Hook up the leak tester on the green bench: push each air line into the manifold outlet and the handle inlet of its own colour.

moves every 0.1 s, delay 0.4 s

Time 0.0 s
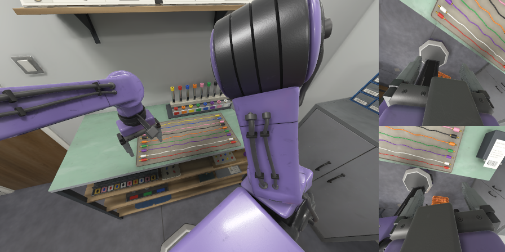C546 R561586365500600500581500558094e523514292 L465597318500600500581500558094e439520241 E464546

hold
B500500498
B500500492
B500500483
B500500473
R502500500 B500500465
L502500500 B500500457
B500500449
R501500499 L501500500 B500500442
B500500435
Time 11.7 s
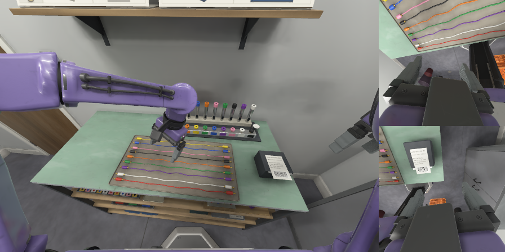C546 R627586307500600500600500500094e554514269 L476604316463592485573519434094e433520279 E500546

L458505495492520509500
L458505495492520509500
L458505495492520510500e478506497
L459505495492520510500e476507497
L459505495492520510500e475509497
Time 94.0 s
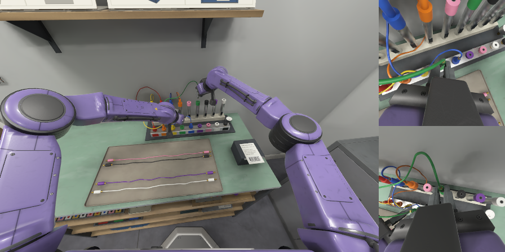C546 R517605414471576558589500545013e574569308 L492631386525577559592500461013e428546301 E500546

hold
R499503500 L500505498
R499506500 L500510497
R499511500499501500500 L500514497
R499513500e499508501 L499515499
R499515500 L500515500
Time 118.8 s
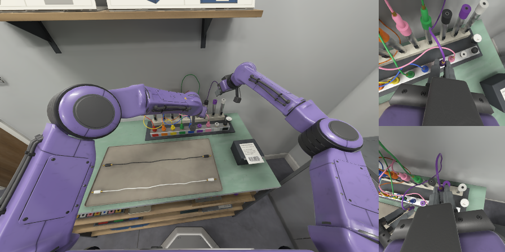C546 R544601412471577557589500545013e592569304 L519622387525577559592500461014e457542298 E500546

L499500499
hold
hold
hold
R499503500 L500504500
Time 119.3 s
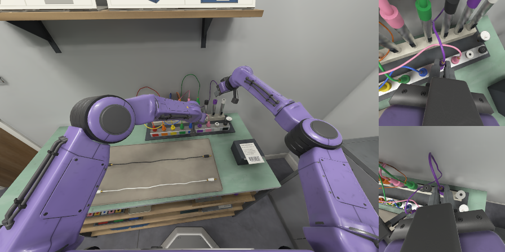C546 R545606417471577557589500545013e586572306 L520631389525576559592500461014e460547300 E500546

R499507500 L500509499
R499511500 L499513499
R500513500 L499514499
R500514499 L500514499
R500514499 L500514499
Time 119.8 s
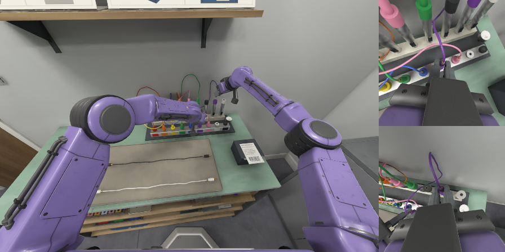C546 R544607417471577557589500545013e586572306 L519633389525576559592500461014e461548300 E500546

R500514499499500500500 L500514500499500500500
R500514500498500500500 L500514500498500500500
R499515501497500500500 L500516500
R499518501e493510503 L499518500497500501500
R499520501496500499500 L499519500497500502500
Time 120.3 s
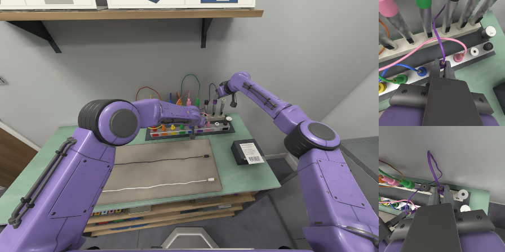C546 R544612417471577557589500545013e587574306 L519638389525577559592500461014e462549300 E500546

R499523501 L500523500495500503500
R499521501 L500521500
R499519501 L500518500496500502500
R499511501496499499500 L499511500497500501500
R499504500498499500500 L499503500499500500500
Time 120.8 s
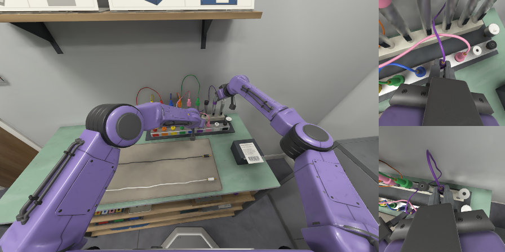C546 R544615419471577557589501545013e585577308 L519642391525577559592500461014e463553303 E500546

R499499500499499500500 L499499499500500500500
R499497500 L499496499
R499496500
hold
hold
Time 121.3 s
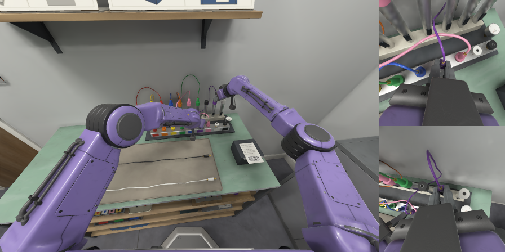C546 R544615418471576558590500545013e586576307 L519641390526577559592500461014e463553302 E500546

R499498500501500500515 L499498500500500500515
R500498499500500501500 L499498499
R502495494 L497493492
R506490488 L495487484
R511484477500499499500e533493487 L492477471499501501500e497462481
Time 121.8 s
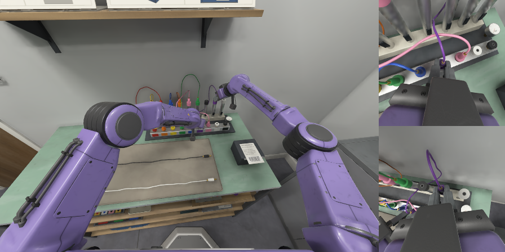C546 R544615417471577556589501545013e587576306 L519641389525577559592500461016e464551300 E500546

R515480465499499497500e540491482 L488472459498502504500e490455476
R515482458496496493500 L479474453494505508500e473460482
R515486456493493488500 L470482454491508513500e459470490
R514492458491489485500 L461492462488510515500
R513495460490488482500 L455499470487511516500
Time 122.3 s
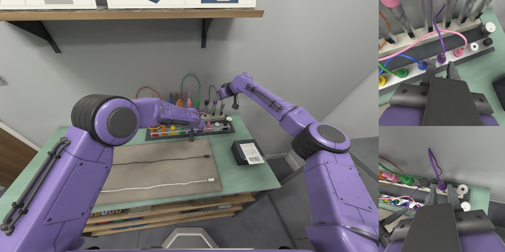C546 R547611411471577556589500546028e595574302 L517635381525577558592500460029e463541295 E500546

R513497460489488481500 L452503475487511517500
R513497459489488481500 L451504477487511517500
R511499458489488481500 L450504478487510517500
R507501458489487481500e503489495 L450503479487510517500e468503500
R502504459488488481500e500491497 L449504481487510517500
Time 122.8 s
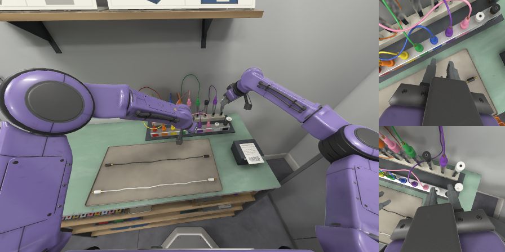C546 R553606393481588544581488557028e605568296 L501631366515589544585512448029e446533293 E500546

R497508461488488481500 L448504481487511517500
R492511463489488481500 L448504481487511517500
R488514466489487481500 L448503480487510517500
R484516469489488481500 L448502480487510518500
R481518473489488481500 L448502480487510518500e488499497
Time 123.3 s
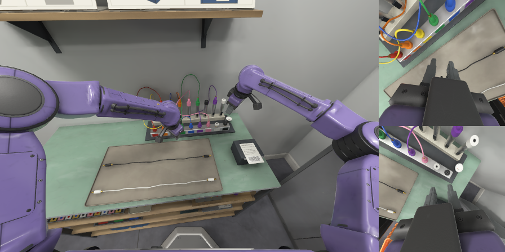C546 R556606378498595530567479571028e607563295 L483632358499596528573519435029e434533293 E500546

R479519476489488481500e470495516 L448502481487511517500
R478519477489488481500e467497516 L448502482487511517500
R477520478489488481500 L448502482487511517500
R478519478490488481500 L448501481487510517500
R478518479490488482500 L449500481487510517500
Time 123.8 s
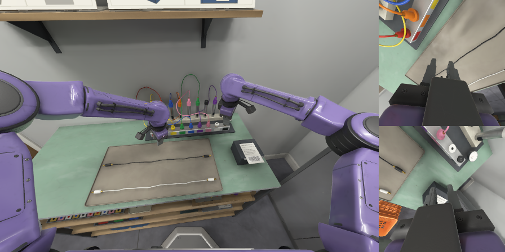C546 R549614364523596516544475586028e598559298 L459633349477597511555522420029e426532291 E500546

R478518478490488482500 L449500481488510517500
R477518479490488482500 L449500482488510518500e496499498
R477518479490488481500 L448500482488510518500
R478518480490488481500e454506508 L449500483487510517500
R479520480490488481500e454510506 L449500482487511517500
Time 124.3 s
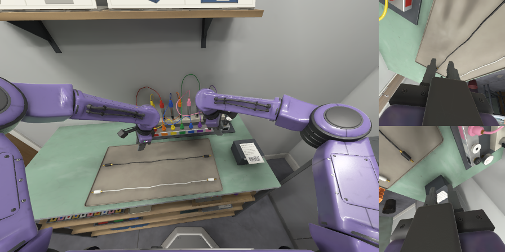C546 R541621355544589508524479595028e586557303 L440633342457590500539518410029e424532289 E500546

R479523481490489482500 L449501482487511517500
R480526482490489483500 L449505482488510516500
R482529485492491487500 L453513484491508513500e494509505
R486531489495494491500 L460522486494506509500e491514509
R491530493 L474528491497503505500e493517512
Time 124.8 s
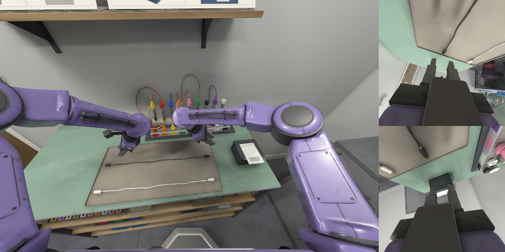C546 R532629347566575505503490600028e567559307 L418633335436577493521509403029e422532289 E500546

R496526497 L487527495e498518513
R499517499 L496519498
hold
hold
L500500500500500500500
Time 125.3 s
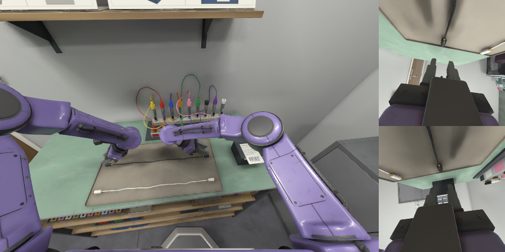C546 R525641341577564506492500600028e552567308 L402641329424565492511500401029e419535291 E500546

hold
hold
R504507502500500500495 L497507501500500501495
R508514503500499500500 L493514502
R509521503 L491521502
